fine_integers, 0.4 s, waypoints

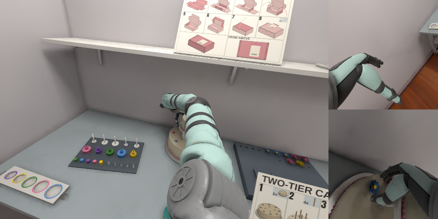R 243 -812 122, -19 10 -98, -46 -89 0, 47, tips 12 10 104, 20 70 105, 6 69 105. L 408 363 507, 0 0 -100, -100 0 0, 81, tips 13 10 103, 18 -89 104, 3 -90 105. Base. Head -66 27. Camera 76 -86 616, 32 -81 -48, -91 -41 8
24256,-81214,12212,-29868,7315,3154,4727,1246,960,10414,1992,7004,10520,554,6890,10515,40846,36338,50667,-22181,22186,11,8060,1269,1034,10330,1781,-8905,10425,344,-8954,10525,0,0,0,-11494,4678

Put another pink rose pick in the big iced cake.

24301,-81138,25136,-29855,7323,3145,4747,1254,945,10415,1993,7000,10520,548,6852,10510,40866,36421,50639,-22182,22189,-3,8060,1269,1035,10330,1782,-8905,10425,344,-8954,10524,-124,-64,-12,-11476,4678
